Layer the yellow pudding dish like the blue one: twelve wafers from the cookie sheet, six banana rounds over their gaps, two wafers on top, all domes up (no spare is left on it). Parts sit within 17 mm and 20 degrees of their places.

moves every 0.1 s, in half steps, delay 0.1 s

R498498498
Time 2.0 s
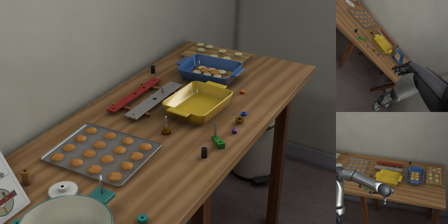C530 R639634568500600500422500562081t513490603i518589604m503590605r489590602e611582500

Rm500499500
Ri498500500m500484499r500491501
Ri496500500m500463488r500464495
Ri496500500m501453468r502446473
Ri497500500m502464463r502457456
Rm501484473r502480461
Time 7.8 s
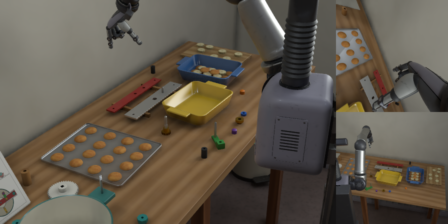C530 R463633587526596510409521536061t513489603i513589604m505537563r491533556e543583550

R443418433488504535500e506500515
R460432449489504529500e505500513
R472450465492504521500e503500508
R484470478
hold
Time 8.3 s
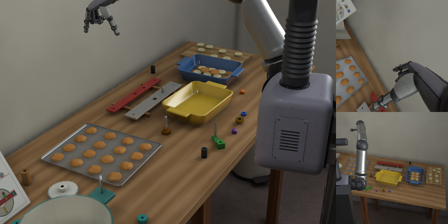C530 R450618574503600501407502537061t513489603i513589604m505537563r491533556e544584553

hold
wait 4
R502498496
R503496494
hold
hold
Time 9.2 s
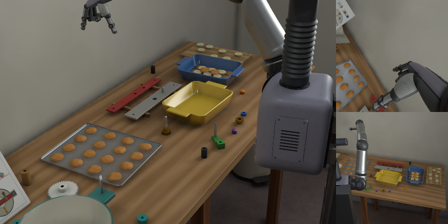C530 R449616573500600500408500538061t513489603i513589604m505536563r491533556e544583553

hold
hold
R495500489t500507501i500493501
R492506479t500510499i500489497
R486518466500496500500t500511495i500487491
R483536458500494500500t500512488i500489487
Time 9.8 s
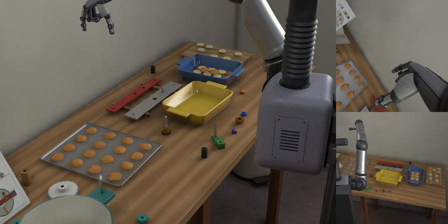C530 R448617571500600500407500538047t513498604i513579603m505537563r491533556e544583552

R481558456500488500500t501511495i500496500
R481582456500480500500t501515497i501488499m500500498r500500498
R482604460500474502500t500501496i500499497m501500500r500501500
R486620464500470502500t500506498i501492496m500500499r500500499
R489628471500468502500t501514497i502486495m500500498r500500498
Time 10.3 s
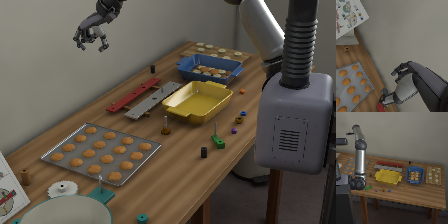C530 R445631563500600500404500527027t514512594i513566595m505536562r491534555e542584551

R491632477500466500500t499496498i499504498m500500501r500500501
R492636481498466500500t499492497
R494638485498466500500t499489498
R497638488500466500500
R499636490500466500500
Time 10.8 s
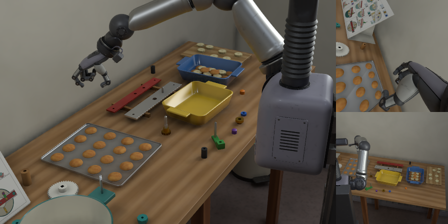C530 R443658559500600500400500504031t513509592i513570592m506536563r491534556e537590558

R499630490500468500500
R499620494500472502500
R501606494500478502500
R500594496500482502500
R500578496
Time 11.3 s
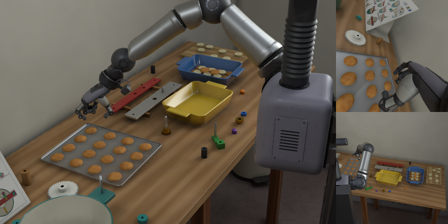C530 R442683558500600500401500484032t513509592i512570592m506536563r491534556e530602567

R500562498500494500500
R502546498
R502532498
hold
hold
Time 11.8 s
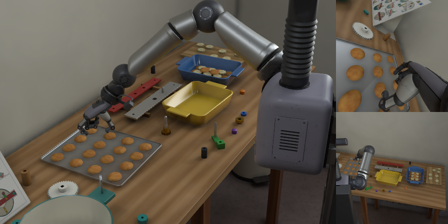C530 R442695557500600500402500480032t513509592i512570592m506536563r491534556e526609570

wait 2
R500500498
R502502500
R502506504
R501508508
R501510508
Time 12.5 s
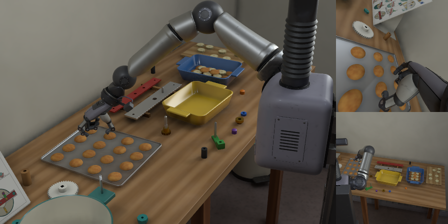C530 R442696558500600500402500480032t513509592i512570592m506536563r491534556e526610570

R501510506
R502512504
R502512502
R502512502
R502512502
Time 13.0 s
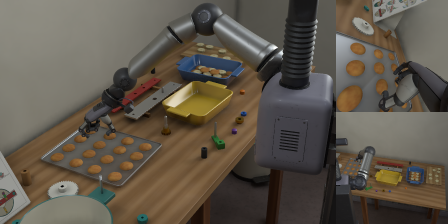C530 R442698559500600500402500480032t513509592i512570592m506536563r491534556e526612571

R502514502
R502514502
R500514500
R500512500
R500514498
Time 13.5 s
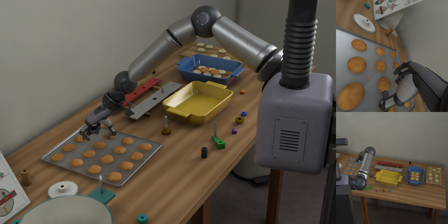C530 R442701560500600500402500480032t513509592i512570592m506536563r491534556e525614572

R502514498
R502514498
R500514498
R500514498
R500512496
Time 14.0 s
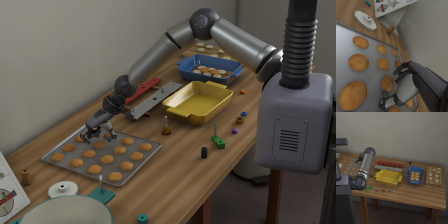C530 R442704560500600500402500480032t513509592i512570592m506536563r491534556e524616572

R500510496
R502508498
R502508498
R502508498
R500508498
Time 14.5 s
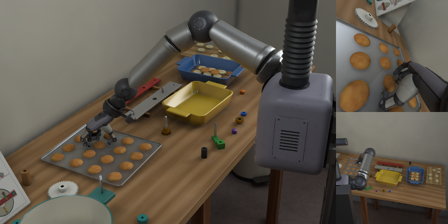C530 R442707560500600500402500480032t513509592i512570592m506536563r491534556e523617572

R500508498
R500498498
hold
hold
hold
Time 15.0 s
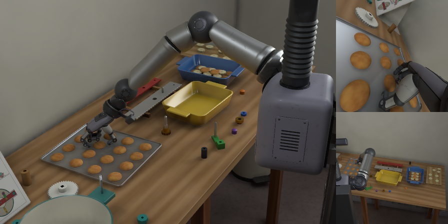C530 R442707560500600500402500480032t513509591i513570592m506536563r491534556e523617572

hold
hold
R502502498
hold
R502504498
Rt500499501
hold
hold
Rt501504499i501495499
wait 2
Rt500505500i500495500
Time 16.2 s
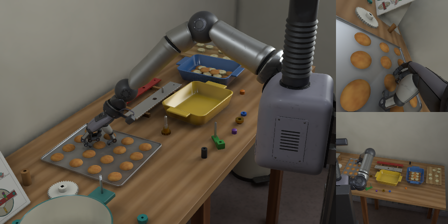C530 R442707560500600500402500480028t513511591i513567591m506536563r491534556e523617572

hold
Rt500504500i500495500
Ri501495500
Rt500499500i500499500
Rt500501500i500498500m500500498r500500498
Rm500500497
Rt500503500i500497500r500500497
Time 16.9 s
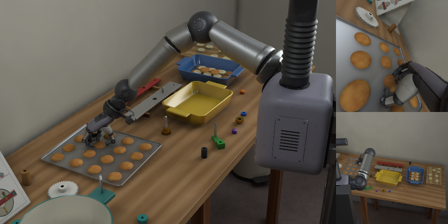C530 R442707560500600500402500480022t513515590i514562591m506536562r491534555e523618572

Rt500503499m500500497
Ri501496499m500500497r500500498
Rr500500498
Rm500500498r500500498
hold
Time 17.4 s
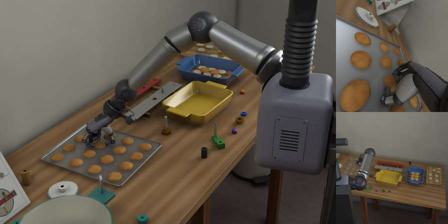C530 R442707560500600500402499480020t513517590i514561591m506537557r491534551e523618572

R500498496
R500488496r500501499
R502476498
R502456500
R506438503
R517420510t501501500i500497500
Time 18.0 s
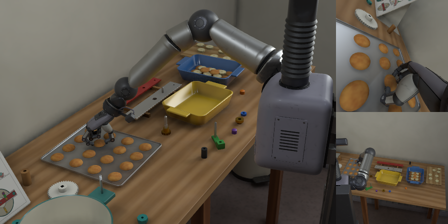C530 R442705560500600500402500480019t513517590i514561591m506537556r491535550e524616572

R532410520
R556412539r500500501
R578426553500502500500
R597448569
R608470577
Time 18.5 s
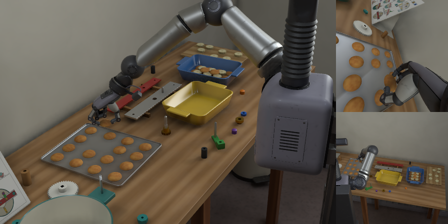C530 R450689566499600500402499481019t514517591i514560592m506537556r491535550e535605576

R614486579500502498500
R614496579
R614498579500504498500
R614500579t499503499i500496499
R614500579r500500499
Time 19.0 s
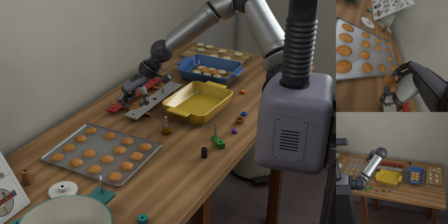C530 R471685583500600500402500483018t514517591i514560592m506537556r491535551e557601587

R612500577500502500500
R595502565
R579504551e577516511
R566506542500500498500e536482488
R562510541e505458470
